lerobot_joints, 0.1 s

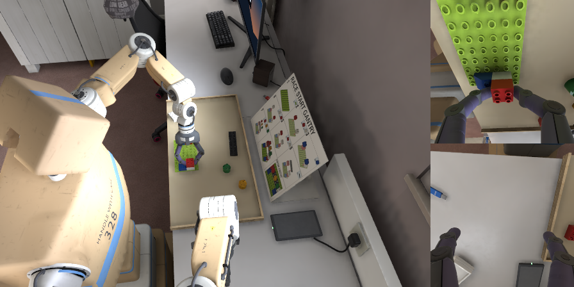R joints 105 12 -99 94 -83 12 82, 389 -124 153, 0 0 -100, 0 100 0, 126, tips 0 -74 146, 0 74 147. L joints 98 62 -119 117 -52 5 -40, 315 291 50, -1 -35 -94, 100 -2 0, 24, tips 0 21 145, 0 -20 145. Torso joints 443. Base. Camera 333 -420 1110, 7 59 -80, 99 -12 -1
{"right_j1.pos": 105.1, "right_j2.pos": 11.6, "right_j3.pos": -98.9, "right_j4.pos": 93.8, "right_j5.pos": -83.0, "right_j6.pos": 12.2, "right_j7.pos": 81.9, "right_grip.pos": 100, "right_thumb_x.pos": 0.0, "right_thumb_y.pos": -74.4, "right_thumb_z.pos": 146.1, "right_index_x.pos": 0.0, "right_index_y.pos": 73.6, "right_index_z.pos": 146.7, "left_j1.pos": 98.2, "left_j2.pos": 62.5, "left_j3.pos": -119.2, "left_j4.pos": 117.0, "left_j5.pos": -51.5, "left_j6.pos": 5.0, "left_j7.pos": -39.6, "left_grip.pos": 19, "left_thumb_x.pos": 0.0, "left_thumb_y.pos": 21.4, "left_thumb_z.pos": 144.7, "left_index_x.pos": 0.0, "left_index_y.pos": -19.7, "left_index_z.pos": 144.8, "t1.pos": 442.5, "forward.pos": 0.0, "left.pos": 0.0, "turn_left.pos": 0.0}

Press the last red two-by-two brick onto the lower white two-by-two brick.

{"right_j1.pos": 105.2, "right_j2.pos": 11.6, "right_j3.pos": -98.9, "right_j4.pos": 93.8, "right_j5.pos": -83.1, "right_j6.pos": 12.3, "right_j7.pos": 81.9, "right_grip.pos": 100, "right_thumb_x.pos": 0.0, "right_thumb_y.pos": -74.4, "right_thumb_z.pos": 146.1, "right_index_x.pos": 0.0, "right_index_y.pos": 73.6, "right_index_z.pos": 146.8, "left_j1.pos": 97.8, "left_j2.pos": 62.0, "left_j3.pos": -119.3, "left_j4.pos": 116.9, "left_j5.pos": -51.5, "left_j6.pos": 4.4, "left_j7.pos": -39.3, "left_grip.pos": 9, "left_thumb_x.pos": 0.0, "left_thumb_y.pos": 22.4, "left_thumb_z.pos": 144.7, "left_index_x.pos": 0.0, "left_index_y.pos": -18.7, "left_index_z.pos": 144.8, "t1.pos": 441.9, "forward.pos": 0.1, "left.pos": 0.0, "turn_left.pos": 0.0}
